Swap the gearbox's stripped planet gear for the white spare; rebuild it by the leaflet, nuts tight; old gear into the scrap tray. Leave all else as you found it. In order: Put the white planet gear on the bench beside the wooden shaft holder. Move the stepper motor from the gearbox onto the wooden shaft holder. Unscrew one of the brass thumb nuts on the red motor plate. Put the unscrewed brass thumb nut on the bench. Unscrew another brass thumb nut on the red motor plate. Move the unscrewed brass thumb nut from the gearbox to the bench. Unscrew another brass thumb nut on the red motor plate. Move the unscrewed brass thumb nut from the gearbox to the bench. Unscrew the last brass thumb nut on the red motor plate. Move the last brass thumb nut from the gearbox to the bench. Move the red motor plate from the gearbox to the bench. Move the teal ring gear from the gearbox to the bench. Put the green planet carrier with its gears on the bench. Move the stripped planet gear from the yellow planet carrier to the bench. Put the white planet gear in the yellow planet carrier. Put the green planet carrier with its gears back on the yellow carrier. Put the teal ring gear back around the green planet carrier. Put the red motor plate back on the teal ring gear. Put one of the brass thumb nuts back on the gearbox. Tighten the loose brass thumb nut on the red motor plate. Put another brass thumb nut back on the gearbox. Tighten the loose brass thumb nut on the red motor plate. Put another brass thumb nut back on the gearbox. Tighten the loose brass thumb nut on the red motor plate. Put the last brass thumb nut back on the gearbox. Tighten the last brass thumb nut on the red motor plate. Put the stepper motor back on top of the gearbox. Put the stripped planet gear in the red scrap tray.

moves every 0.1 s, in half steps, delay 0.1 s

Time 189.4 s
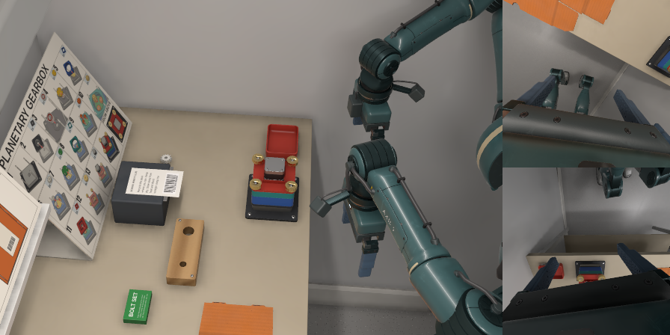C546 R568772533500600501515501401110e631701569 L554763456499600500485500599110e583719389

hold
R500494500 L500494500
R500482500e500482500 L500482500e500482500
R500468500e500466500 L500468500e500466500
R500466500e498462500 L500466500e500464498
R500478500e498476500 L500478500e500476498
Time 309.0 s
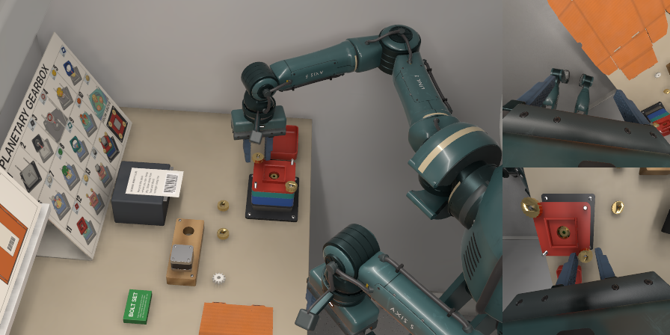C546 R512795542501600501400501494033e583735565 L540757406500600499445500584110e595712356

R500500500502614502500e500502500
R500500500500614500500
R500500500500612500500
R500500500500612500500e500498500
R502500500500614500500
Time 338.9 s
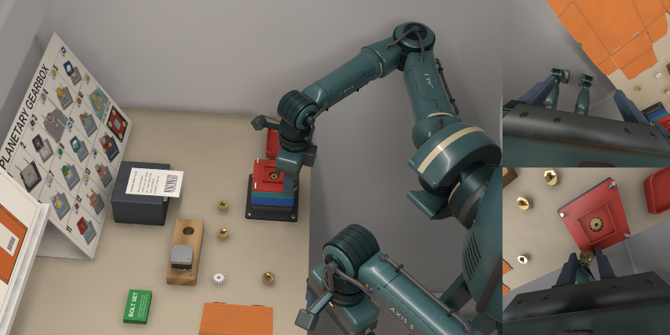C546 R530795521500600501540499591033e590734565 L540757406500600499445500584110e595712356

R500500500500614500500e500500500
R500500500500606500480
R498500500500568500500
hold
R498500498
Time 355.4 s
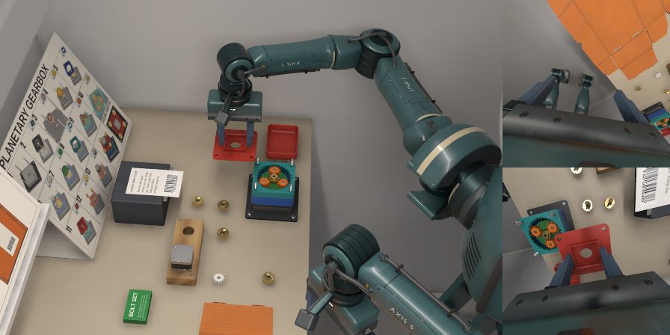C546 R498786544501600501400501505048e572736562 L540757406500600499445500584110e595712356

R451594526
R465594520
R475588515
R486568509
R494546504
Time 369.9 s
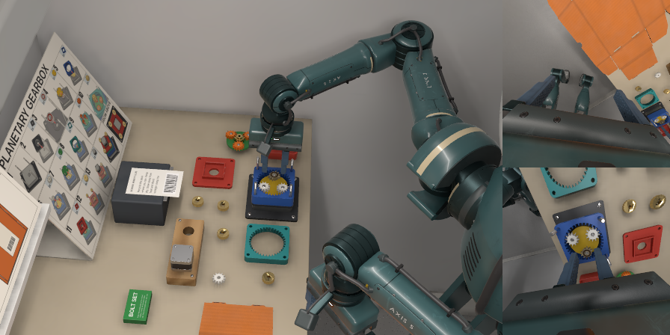C546 R521798535500600501400500507030e589733565 L540757406500600499446500584110e595712356

hold
hold
hold
R500512502e498508500
R500524502
R500528502
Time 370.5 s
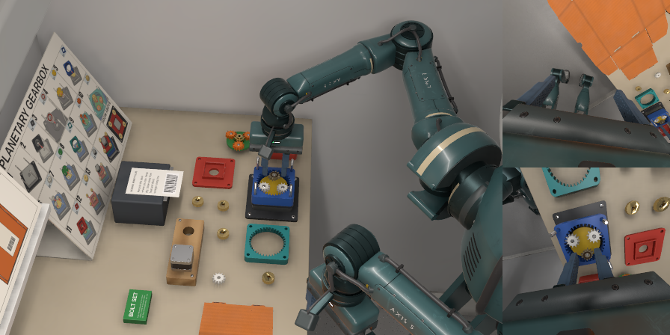C546 R522800535500600501400500506030e589734565 L540757406500600499445500584110e595712356

R500526502
R500516500
hold
hold
R500498500500500500483
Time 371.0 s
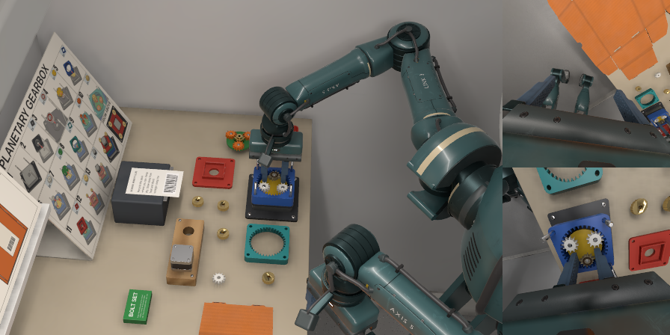C546 R522805535500600501400500506030e588734565 L540757406500600499445500584110e595712356

hold
R500500500
hold
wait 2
R500490500
R500478500
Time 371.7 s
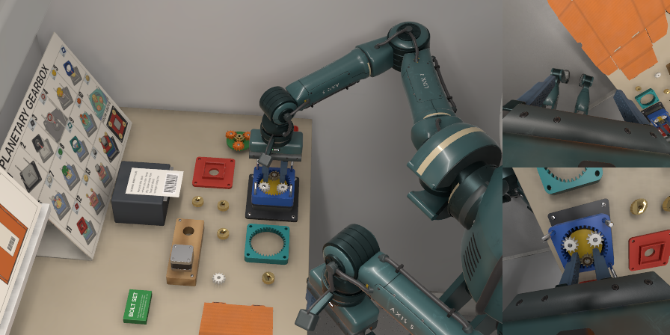C546 R522805535500600501400500506025e588734565 L540757406500600499445500584110e595712356

R498464500
R494450502
R483436515e496504500
R465430528e480508499
R442456543e460506496
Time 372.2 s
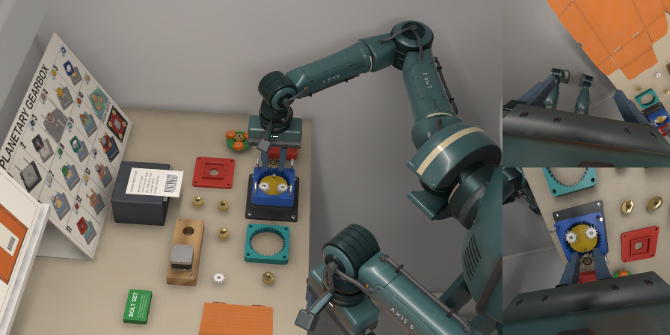C546 R520793537500600501400500506025e589734565 L540757406500600499445500584110e595712356

R425492556e446508493
R421526560500500500500
R425546560
R429556557
R429558557
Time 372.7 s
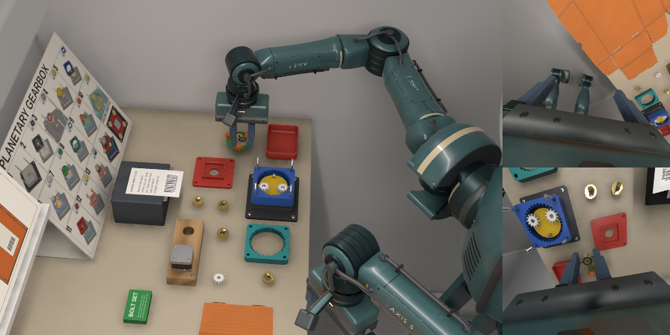C546 R502792551501600500400501506025e575736563 L540757406500600499445500584110e595712356

R427558558
R429558555
R436560549
R446558543
R467550528
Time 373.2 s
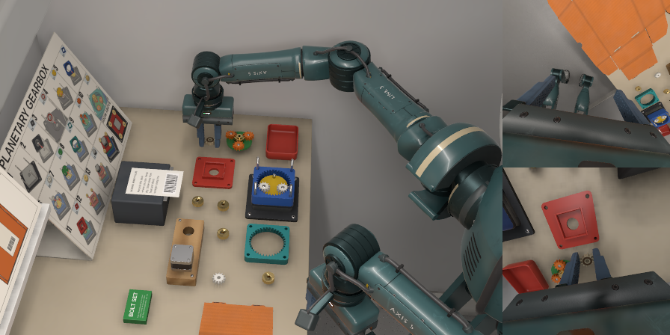C546 R483808565501600500400501506025e556741555 L540757406500600499445500584110e595712356

R487538513
R496522504
hold
hold
hold
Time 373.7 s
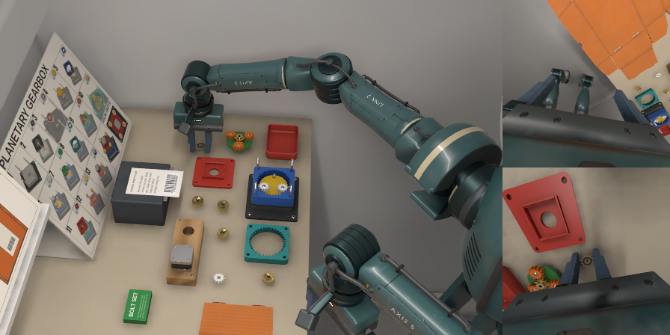C546 R479815569501600501400501506025e549744551 L540757406500600499445500584110e595712356

R500502500500500500511
hold
hold
hold
R500488498
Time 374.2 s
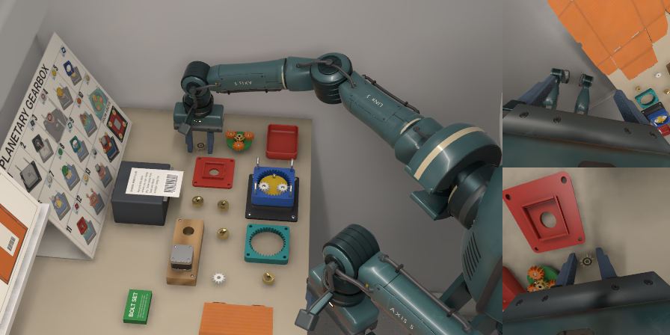C546 R479816568501600501400501506036e549744551 L540757406500600499445500584110e595712356

R502468496
R507462472500496500500
R511470431500492500500
R513482401500490500500
R517490393500490500500
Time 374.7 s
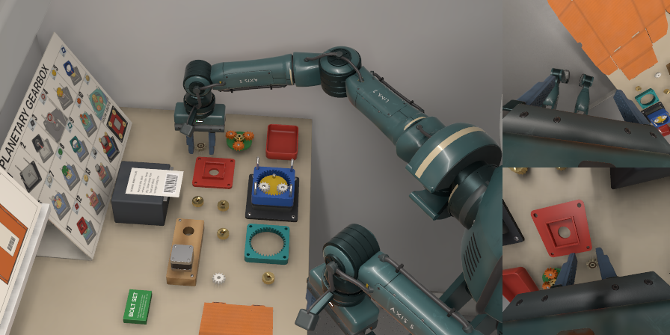C546 R480809558501600501400501502036e553742553 L540757406500600499445500584110e595712356

R519494393500490500500
R519496391498492498500
R517494391498492498500
R517494391500492500500
R517494389500490500500
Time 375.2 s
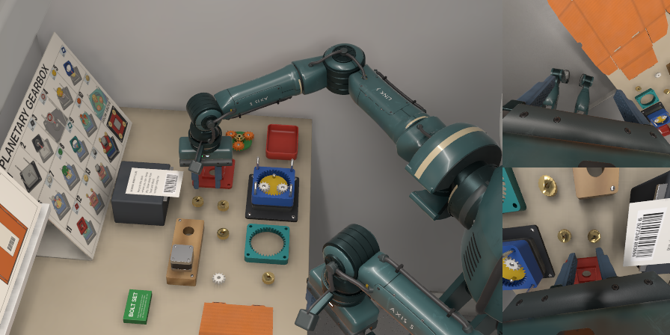C546 R485807529500600501400500493036e555741554 L540757406500600499445500584110e595712356

R517496389498490498500
R517498391500492498500
R517498391500492500500
R517502393500490500500
R517508393498490500500e456512462
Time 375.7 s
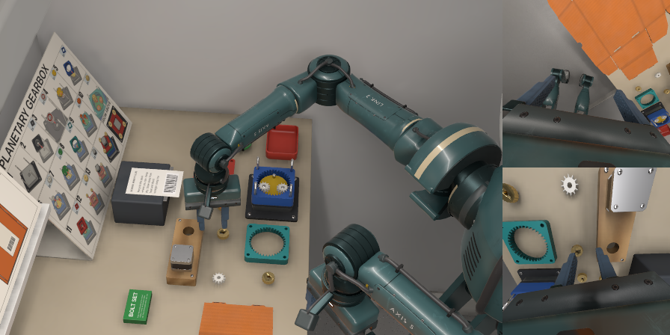C546 R489806500500600502401500485036e547744549 L540757406500600499445500584110e595712356

R516514407498492500500e460508464
R511514433
R506510462500498500500
R503504484
hold
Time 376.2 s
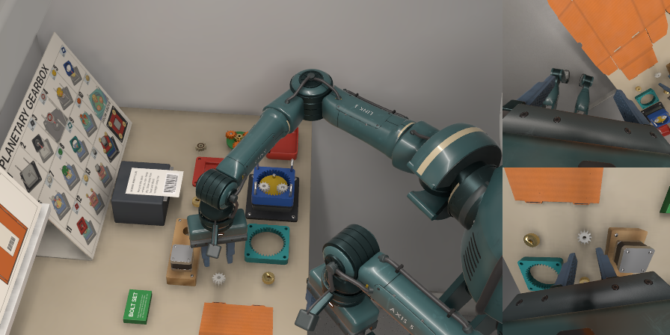C546 R492809481500600501402500480036e538746540 L540757406500600499445500584110e595712356

hold
R502504490500498500500
R503510476500494500500
R504518464500492500500
R506522460500492500500
R505524472
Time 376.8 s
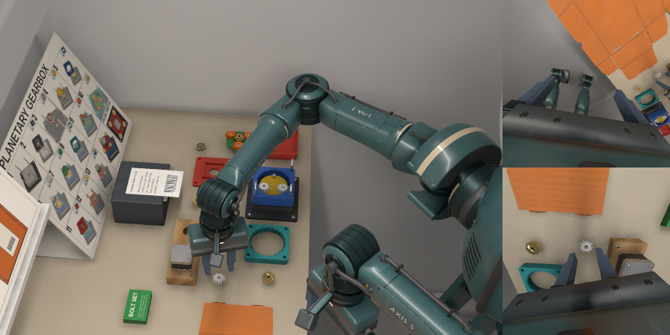C546 R493811477500600501403500477036e535747537 L540757406500600499445500584110e595712356

R502524490
R500516500
hold
hold
R500500500500498500479
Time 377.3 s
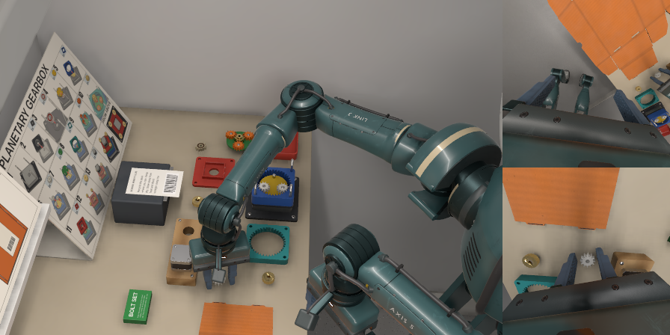C546 R493815473500600501403500475036e534749535 L540757406500600499445500584110e595712356

hold
hold
hold
hold
hold
R502482510500502500500
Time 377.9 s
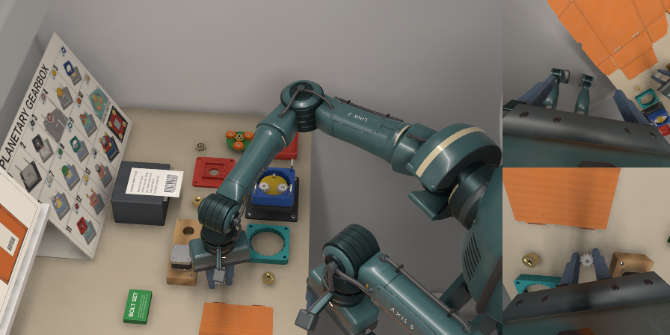C546 R493815473500600501403500474025e534749535 L540757406500600499445500584110e595712356

R509466524500504500500
R522456549498508500500
R534456572500510500500
R538456588500512500500
R540456590500512498500
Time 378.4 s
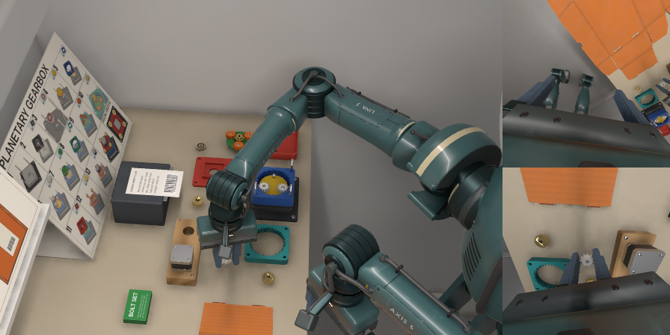C546 R498807483499600501402499479025e541745544 L540757406500600499445500584110e595712356

R540456590500512498500
R540456590500514498500
R540458590500514498500e584486546
R540460590502512500500e588492540
R540472592502512500500
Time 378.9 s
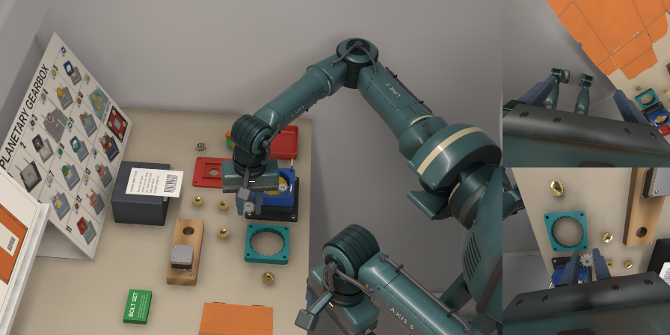C546 R509795507500600500400500491025e563739559 L540757406500600499445500584110e595712356

R541488594500512498500
R538520588500512498500
R534546576502512500500e569496513
R525548557502510500500
R516536535500506500500
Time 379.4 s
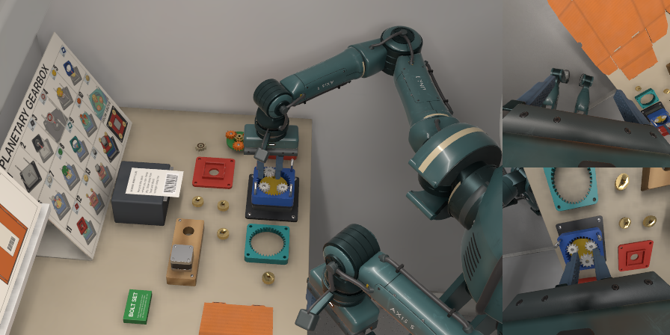C546 R519796531500600501400500502025e585737565 L540757406500600499446500584110e595712356

R507520518500504500500
R502506506
hold
hold
R500506498500498500500
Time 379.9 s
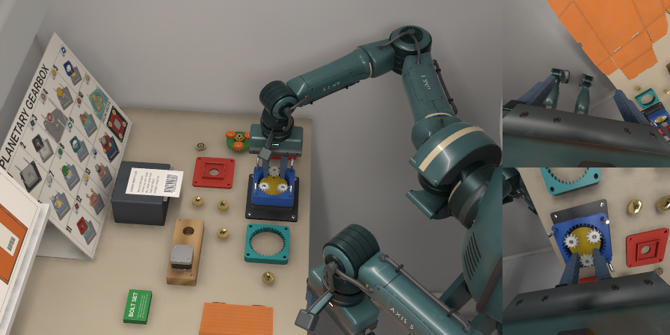C546 R521801536500600501400500506025e589736565 L540757406500600499445500584110e595712356

R500512498500496500500
R500514498
R500512500
hold
hold
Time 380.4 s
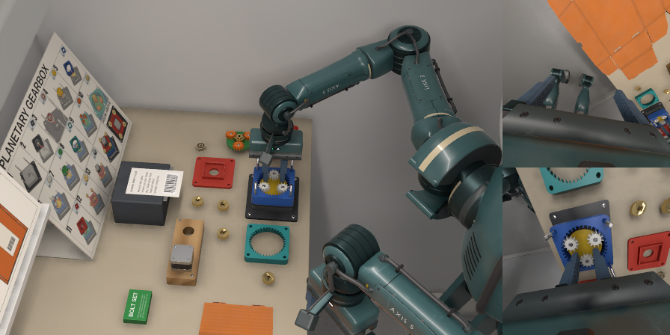C546 R521804535500600501400500504025e589736565 L540757406500600499445500584110e595712356

R500500500
hold
R500502500
R500506500
R500508500
hold
R500504500
hold
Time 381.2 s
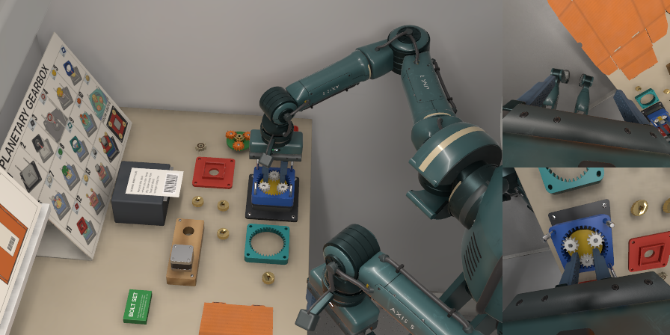C546 R522805535500600501400500504025e589736565 L540757406500600499445500584110e595712356

hold
R500504500500500500510
R500504500500500500505
hold
hold
hold
